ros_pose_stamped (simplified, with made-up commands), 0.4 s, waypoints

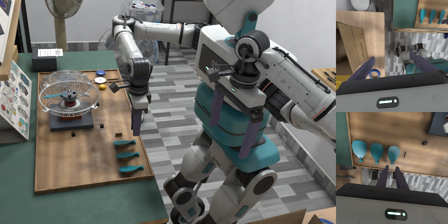R 382 -90 77, 0 -1 -100, -19 -98 1, 25. L 281 279 307, 0 0 -100, 0 -100 0, 128. Base. Camera 788 804 865, -42 -70 -58, -89 45 10
right_pose: {position: {x: 0.3820, y: -0.0896, z: 0.0767}, orientation: {x: 0.995, y: -0.095, z: -0.001, w: 0.003}}
right_gripper: {position: 0.0247}
left_pose: {position: {x: 0.2813, y: 0.2787, z: 0.3070}, orientation: {x: -1.000, y: 0.000, z: 0.000, w: 0.000}}
left_gripper: {position: 0.1280}
base: {forward: 0.0000, left: 0.0000, turn_left: 0.000}

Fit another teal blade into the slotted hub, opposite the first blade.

right_pose: {position: {x: 0.3815, y: -0.0893, z: 0.0315}, orientation: {x: 0.995, y: -0.101, z: 0.002, w: 0.000}}
left_pose: {position: {x: 0.2812, y: 0.2785, z: 0.3070}, orientation: {x: -1.000, y: 0.000, z: 0.000, w: 0.000}}
base: {forward: -0.0001, left: 0.0000, turn_left: 0.000}
